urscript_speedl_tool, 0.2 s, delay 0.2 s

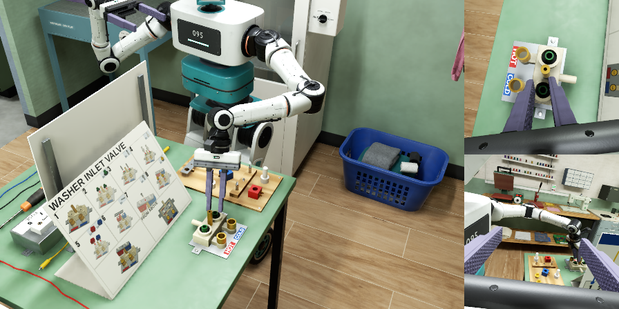R -282 563 1527, 80 12 -58, -58 -3 -81, 128. L -48 919 1000, -6 90 -43, -99 0 15, 23. Base. Camera 992, 0 59 81, 100 0 0

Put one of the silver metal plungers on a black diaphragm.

speedl(in_tool([0.000, 0.000, 0.000, 0.00, 0.00, 0.00]), a=5) # right
rq_move(0) # right
speedl(in_tool([-0.072, -0.028, -0.054, -0.03, 0.04, 0.08]), a=5) # left
rq_move(199) # left
set_base([0.000, 0.000, 0.00])
